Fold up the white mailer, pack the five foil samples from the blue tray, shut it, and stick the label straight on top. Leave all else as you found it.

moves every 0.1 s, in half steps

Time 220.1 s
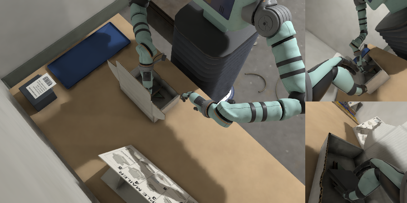C566 R503834412500600498497498400049t513503604i517565605m504565606e492797509 L545793378481597517571526435040t512487605i517434605m503435605e639761367

Rt500502500
Rt500503500
Rt500503500
R500494503
R499462504
R497418507498498499500
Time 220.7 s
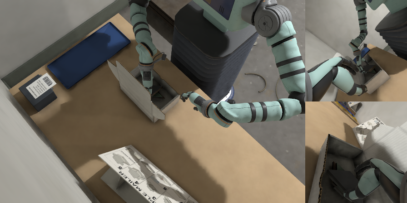C566 R503831412500600497497497400055t513505604i517573605m504573605e491797509 L545793378481597517571526435040t512487605i517434605m503435605e639761367

R487406526496488499500
R471414551493476499500
R462426570491470498500
R457432579490466497500
R455434579488464496500e456452583
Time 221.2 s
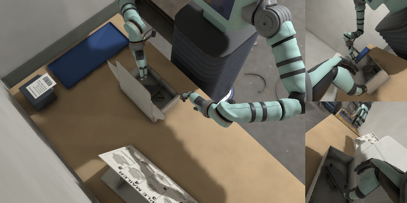C566 R496809426502599490518490402055t513505604i517573605m504573605e477786522 L545793378481597517571526435040t512487605i517434605m503435605e639761367

R453434578488462496500e465450579 L500496503
R456432567491458495500e465442559 L490480512500506500500
R459426554494452495500e465440534 L474460526500512500500
R460422540494450495500 L465450531500514500500
R465422528492450494500 L464448532501514498500
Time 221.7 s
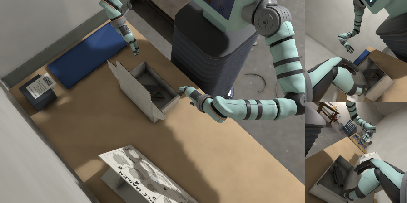C566 R486792441510598484551481416055t513505604i517573605m504573605e468772536 L541788382482597518567526431040t512487605i517434605m503435605e633760364

R478444518495464496500 L477462522
L494484511
hold
R503496503
R500496500498498499500t500502500i500499500m500498500 L500498500499502502500
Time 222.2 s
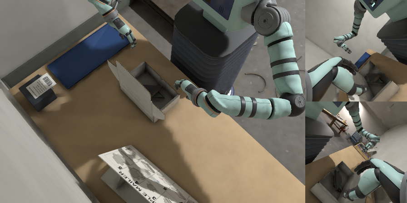C566 R482783444515597484567478429055t513505604i517573605m504573605e466767535 L537782385483597520564526427040t512487605i517434605m503435605e628758363

R491500485496482499500t500505500i500496500m500495500 L479500494499518504500
R479502468493464499500t500505500 L456504488499536507500
R473502457492454501500t500505500i500496500m500495500 L443506485499546507500
R472502455492452501500t500501500i500499500m500499500 L440506485497550507500
R474502456492452501500t500509499i500495499m500497499 L442504486495548509500
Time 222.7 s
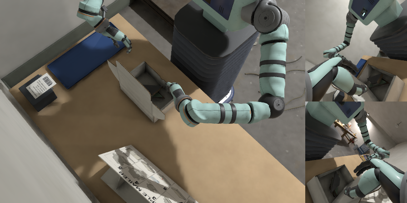C566 R476784435521596484585473455044t513511604i517568605m504567606e464765518 L525784382485596524535528411040t512487605i517434605m503435605e608760362

R477500456490454502500t500501500i500499500m500498500 L444504486495544509500
R480500461493468502500t500506500i500496500m500497500 L453504488498532506500
R482502468496484502500t500499500i500499500m499500500 L463502488497516503500
R485502470497494503500t500499500 L469502488
R487502472m500501500 L472502487497500500500
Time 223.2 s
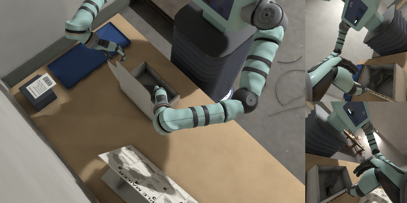C566 R470785424525595484594472481038t513515604i517565605m503565605e465759498 L513785378487595527510528405040t512487605i517434605m503435605e586756366

R491500482 L482500493
L494498498
R502496501500500500500 L502498501
hold
hold
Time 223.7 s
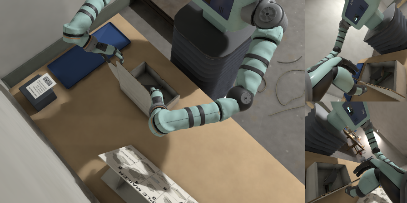C566 R469786422525595484594472481039t513513604i517565605m504566605e466758495 L510786377487596526511528404040t512487605i517434605m503435605e583755367

hold
hold
R502498501
hold
R504498501
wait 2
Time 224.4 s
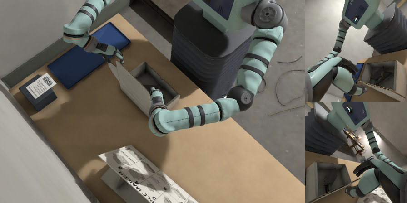C566 R469786421525596484594472481039t513513604i517565605m504566605e466758495 L510786377487596526511528404040t512487605i517434605m503435605e583755367

R500520503 L502520501
R502544504 L500544503
R503552503 L500552503
R502548501499504502500 L502548501
R502530504499516502500 L503532503500486500500
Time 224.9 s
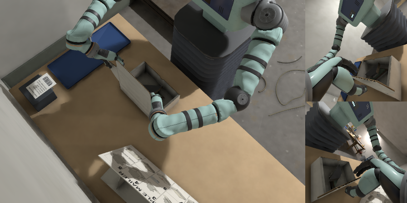C566 R469797421525595484594472479039t513513604i517565605m504566605e469764495 L510797377487596527511528405040t512487605i517434605m503435605e582761369

R503512505500530500500 L506512502500470500500
R508502509501540498500 L511500506502460501500
R510498513499544494500 L512498510504456501500
R511498512498548493500 L512498510507452501500
R512500510498552490500 L511500512509448502500
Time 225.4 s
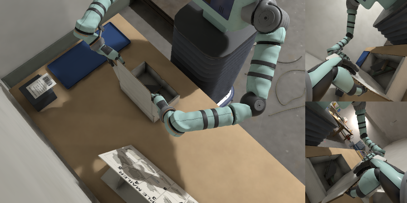C566 R471799423519595475576469443040t510513604i517565605m504566605e469773510 L512799378477595522549531418040t511487605i517434605m504434605e598769367

R512502510496554489500m499499500 L510500513510446503500t501500500
R514502508495554491500t504500501 L510500513509446505500t502500500
R515502507495554491500 L509502515511446506500t503500500
R513502506493554492500t506501501e531538551 L507502513511446506500t505499500
R515502504493554492500t507501500m498497499e536540544 L506500515508446506500
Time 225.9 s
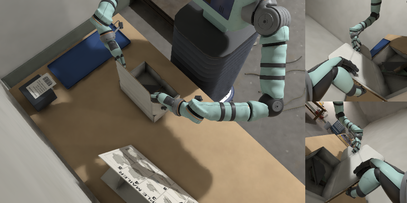C566 R474800424511592462537461416040t510512605i517565605m504566605e475783527 L513800381464592515580539455040t510487604i517434605m504434605e617775369

R516500503491554492500t507502500 L503500518507446508500t506499500
R517500501491554492500t507502500 L502502520507446508500t506499500
R517500498492554494500 L499500520507448508500t506499500
R517500495495554496500e574566488 L498498519505446507500
R517498495498554499500m500501501 L495498516503446503500m499500499
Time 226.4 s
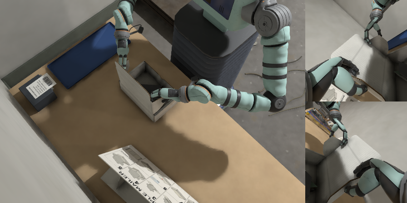C566 R477800424496589455495455411038t514513605i517565605m503563604e488796532 L513800385455589501589545495039t513487604i517434605m504435605e625786378

R515498494500552497500m500502501 L494498513502448501500
R513498493500546497500t502501500m500502501 L496498512502452501500m499499500
R509498495500536500500 L495498509502462501500
R505496497502524501500m500502500 L496494505500476500500t502500501m500498501
R504476498502508501500t501501499 L499474502
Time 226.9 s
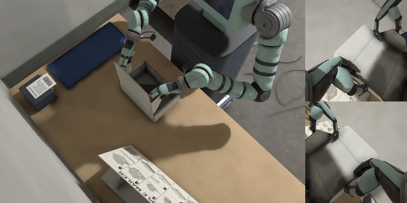C566 R479799422481589458462454420039t515513605i517565605m503565605e507807523 L512799387457589485584546529040t514487605i517434605m503435605e618801395

R503452500502494501500 L502452501500504497500
R497438503502484501500t500501500m501500500 L503438500501516498500t501499500
R496438505501478498500t500501500 L503438497500522500500t501498500
R497458503501484498500t499501500 L501458498500516500500t500498500
Rt498500500 Lt498499500m501500500
